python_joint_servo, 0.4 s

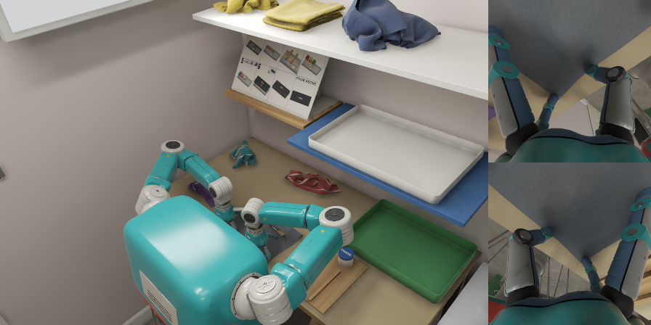R joints 97 19 -84 112 -93 80 23, 291 28 14, 0 0 -100, 0 -100 0, 61, tips 0 -37 123, 96 0 109, 0 37 123, -96 0 109. L joints 72 63 -70 143 -99 87 5, 294 205 15, 0 0 -100, 0 -100 0, 60, tips 0 37 123, 96 0 109, 0 -37 123, -96 0 109. Torso joints 304. Base. Camera -340 -722 1153, 51 62 -59, 73 -68 -8
right.servo_j([1.691, 0.323, -1.460, 1.955, -1.615, 1.391, 0.396])
right.gripper.move(0.061)
right.move_thumb(0.000, -0.037, 0.123)
right.move_index(0.096, 0.000, 0.109)
right.move_middle(0.000, 0.037, 0.123)
right.move_ring(-0.096, 0.000, 0.109)
left.servo_j([1.254, 1.101, -1.227, 2.490, -1.731, 1.519, 0.081])
left.gripper.move(0.060)
left.move_thumb(0.000, 0.037, 0.123)
left.move_index(0.096, 0.000, 0.109)
left.move_middle(0.000, -0.037, 0.123)
left.move_ring(-0.096, 0.000, 0.109)
torso.move(0.304)
base.move(0.000, 0.000, 0.000)

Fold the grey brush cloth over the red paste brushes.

right.servo_j([1.682, 0.318, -1.471, 1.950, -1.628, 1.384, 0.396])
right.gripper.move(0.060)
right.move_index(0.097, 0.000, 0.109)
right.move_ring(-0.097, 0.000, 0.108)
left.servo_j([1.242, 1.097, -1.236, 2.487, -1.750, 1.515, 0.079])
left.gripper.move(0.061)
left.move_index(0.097, 0.000, 0.108)
